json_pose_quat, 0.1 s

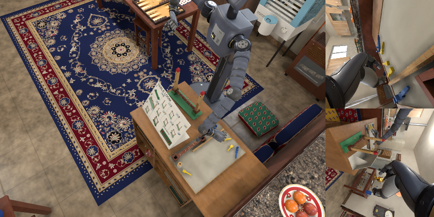R 437 -200 430, 79 21 -57, -26 97 0, 30, tips 15 16 124, 15 78 125, 6 43 74, -10 40 66, -21 39 60. L 326 600 57, -71 -24 -67, 32 -95 0, 14, tips 15 -26 124, 15 -67 125, 6 -43 74, -10 -40 66, -21 -39 60. Base. Camera 1030 949 1499, -23 -44 -87, -91 41 4
{"right": {"position": [0.437, -0.200, 0.430], "rotation": [0.458, -0.116, 0.879, 0.060], "gripper": 0.030, "thumb": [0.015, 0.016, 0.124], "index": [0.015, 0.078, 0.125], "middle": [0.006, 0.043, 0.074], "ring": [-0.010, 0.040, 0.066], "little": [-0.021, 0.039, 0.060]}, "left": {"position": [0.326, 0.600, 0.057], "rotation": [0.065, 0.901, 0.146, -0.403], "gripper": 0.014, "thumb": [0.015, -0.026, 0.124], "index": [0.015, -0.067, 0.125], "middle": [0.006, -0.043, 0.074], "ring": [-0.010, -0.040, 0.066], "little": [-0.021, -0.039, 0.060]}, "base": [0.000, 0.000, 0.000]}

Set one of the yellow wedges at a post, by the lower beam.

{"right": {"gripper": 0.031, "thumb": [0.014, 0.015, 0.124], "ring": [-0.010, 0.040, 0.067], "little": [-0.021, 0.039, 0.059]}, "left": {"position": [0.326, 0.601, 0.054], "thumb": [0.015, -0.026, 0.125], "index": [0.015, -0.068, 0.125], "little": [-0.021, -0.039, 0.059]}}
